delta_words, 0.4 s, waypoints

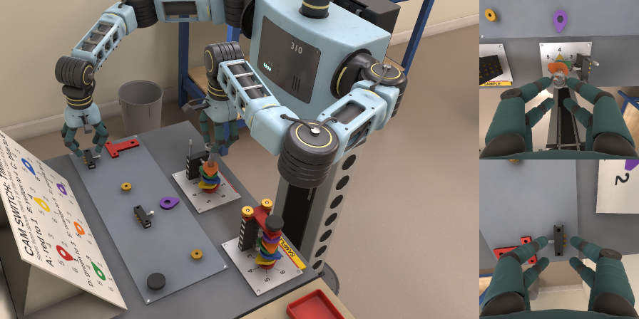R -326 826 966, 1 100 -1, -91 1 -42, 31, tips 19 -23 131, 19 24 131, -19 24 131, -19 -24 131. L 11 719 890, 0 100 0, -50 0 87, 21, tips 18 18 131, 19 -19 131, -19 -15 130, -19 15 130. Camera 887, 6 65 75, 100 -9 0

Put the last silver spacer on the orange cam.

R right 0 tipaway 0 open 1t500501500i500500500m500500500r500500500 L right 4 down 3 away 5 ccw 2 close 15t500499499i500503499m500500500r500500500
